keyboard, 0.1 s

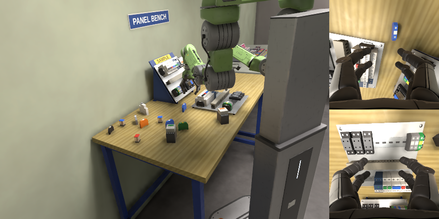R 345 484 1305, 1 100 0, -56 1 -83, 72, tips 18 -45 146, 18 44 147, -18 44 146, -18 -44 146. L 118 497 1302, 0 100 1, -91 0 41, 59, tips 18 38 146, 18 -37 147, -18 -37 146, -18 37 146. Base. Camera 614, -4 42 90, 99 10 0

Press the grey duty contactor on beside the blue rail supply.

R> a11 s26 q4 L> a23 s18 q2 x1
